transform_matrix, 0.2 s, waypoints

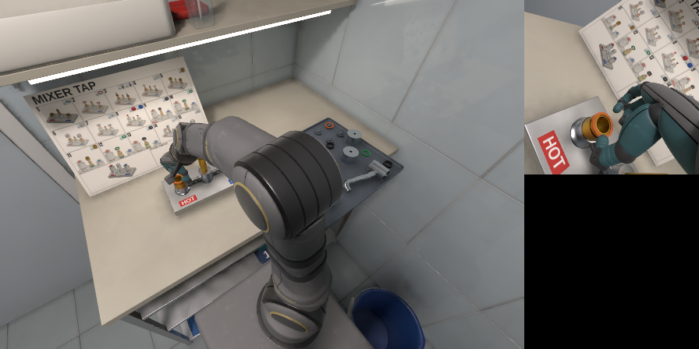R 486 71 77, 0 -1 -100, 94 34 0, 25, tips 13 13 91, 14 65 92, 5 37 62. Base. Head -34 50. Camera 3 115 591, 53 -36 -76, -56 -83 0
matrix: -0.338 0.941 -0.002 0.486 0.941 0.338 -0.007 0.071 -0.005 -0.004 -1.000 0.077; gripper: 0.025; thumb: 0.013 0.013 0.091; index: 0.014 0.065 0.092; middle: 0.005 0.037 0.062
base: 0.000 0.000 0.000
head: -0.600 0.871

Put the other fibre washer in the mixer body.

matrix: -0.338 0.941 0.003 0.486 0.941 0.338 0.000 0.070 -0.001 0.003 -1.000 0.091; index: 0.013 0.065 0.092
head: -0.602 0.872
